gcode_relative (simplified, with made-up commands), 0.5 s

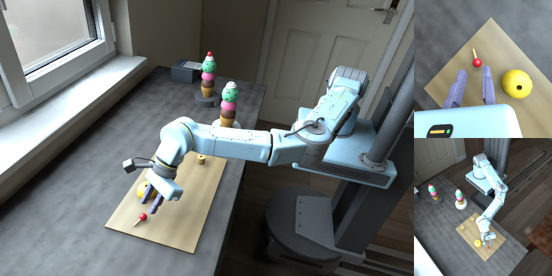R 560 584 815, 31 49 -81, 84 -54 0, 30. Camera 302 1021 1398, 19 -78 -60, -96 -28 6

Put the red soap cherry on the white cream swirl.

G91 G1 X4.2 Y15.8 Z-28.1 A0.0 B0.0 C0.0 S26.9
